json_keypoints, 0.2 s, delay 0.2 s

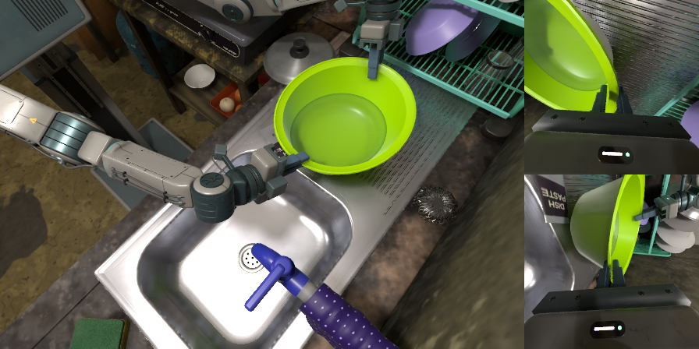R 799 189 1037, 22 90 -38, -2 39 92, 4. L 782 487 1032, 29 -23 -93, -14 95 -28, 17. Camera 969 -55 1593, -34 27 -90, 74 66 -8
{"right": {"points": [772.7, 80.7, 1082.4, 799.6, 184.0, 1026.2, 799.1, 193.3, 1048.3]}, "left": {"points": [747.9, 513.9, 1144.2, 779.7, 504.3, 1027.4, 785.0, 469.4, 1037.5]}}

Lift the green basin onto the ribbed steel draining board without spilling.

{"right": {"points": [774.1, 132.6, 1056.4, 797.9, 242.6, 1013.7, 797.2, 248.4, 1032.9]}, "left": {"points": [741.4, 556.9, 1124.9, 774.0, 554.9, 1009.0, 778.5, 535.7, 1012.3]}}
